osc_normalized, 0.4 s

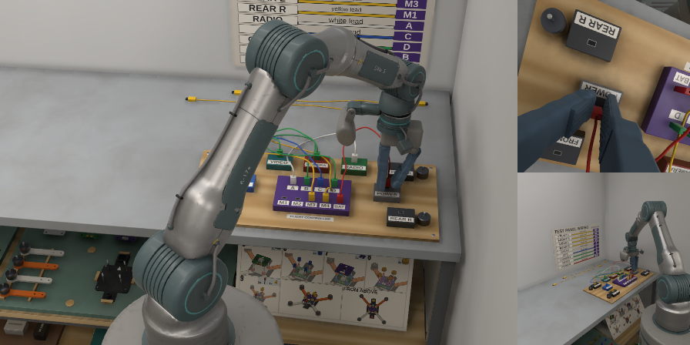R 293 -483 826, -13 11 -99, 34 94 6, 12. Base. Camera -897 60 1964, 74 -16 -65, -24 -97 -3

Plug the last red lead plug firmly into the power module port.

[-0.029, 0.010, -0.020, -0.067, -0.221, -0.014, 1.00, 0.000, 0.000, 0.000]
